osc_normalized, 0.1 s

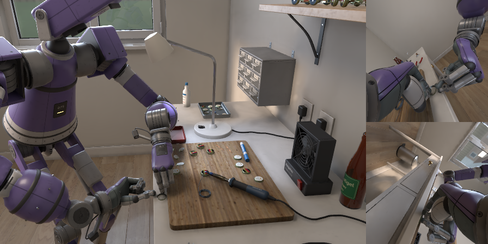R 516 -2 770, 72 70 -7, -70 72 1, 0, tips 10 43 123, 19 48 125, 6 44 68, -10 41 61. L 544 19 783, 21 -8 -97, -69 70 -20, 0, tips 21 -44 80, 17 -48 124, 7 -44 75, -10 -40 66. Camera 1049 -498 1316, -58 71 -40, 78 63 -1

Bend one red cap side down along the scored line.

[0.010, -0.013, 0.002, -0.002, 0.001, -0.024, 1.00, 0.000, 0.000, 0.000, 0.000, 0.000, 0.000, 0.000, 0.000, 0.000, 0.000, 0.000, 0.000, 0.000, 0.000, 0.000, 0.000, 0.000, 0.000, 1.00, 0.000, 0.000, 0.000, 0.000, 0.000, 0.000, 0.000, 0.000, 0.000, 0.000, 0.000, 0.000]
